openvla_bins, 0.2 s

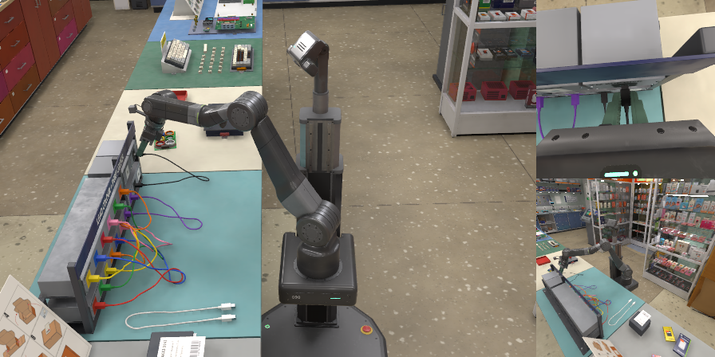R -463 -98 2142, -47 74 48, -1 -55 84, 15. Base. Camera 1228, -3 -84 -54

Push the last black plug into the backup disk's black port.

123 129 128 127 127 129 0 128 128 128
